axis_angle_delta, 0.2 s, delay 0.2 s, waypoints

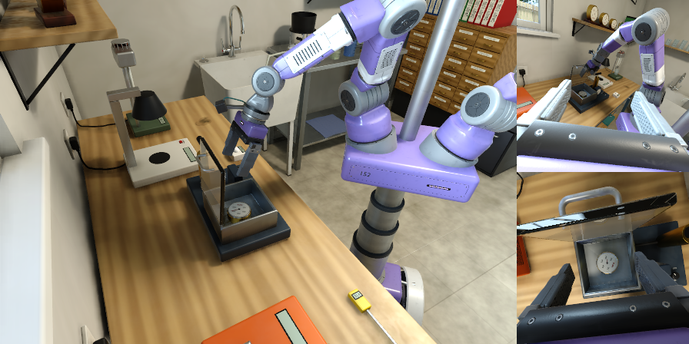R 359 -466 252, 28 -30 -91, -74 -67 0, 94. L 383 109 484, -16 -99 -7, -98 15 9, 94. Camera 990 -215 739, -76 -23 -61, -29 96 1

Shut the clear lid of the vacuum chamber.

right position: 2.6 -2.7 7.7; rotation: 0.61 0.79 -0.02 1.2
left position: 0.0 0.0 0.0
